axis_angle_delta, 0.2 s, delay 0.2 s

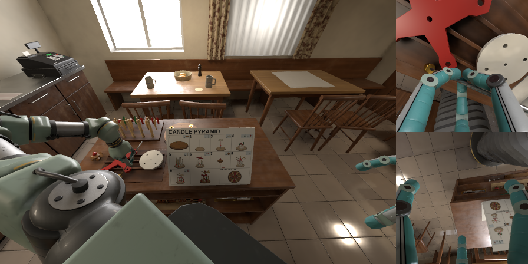R 403 -204 391, 0 0 -100, 0 100 0, 142, tips 0 -82 147, 71 41 147, -71 41 147. L 203 582 86, 6 -1 -100, 99 15 5, 5, tips 0 10 147, 9 -5 147, -9 -5 147. Base. Head 37 42. Camera 91 52 669, 59 44 -68, 60 -80 0

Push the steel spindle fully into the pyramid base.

right position: 0.0 0.0 0.0; rotation: -0.55 -0.84 0.02 0.1
left position: -1.6 0.0 1.9; rotation: -0.19 -0.83 -0.53 5.6; gripper: 0.4; thumb: 0.0 0.0 0.0; index: -0.1 0.0 0.0; middle: 0.1 0.1 -0.1
base: 0.0 0.0 0.0
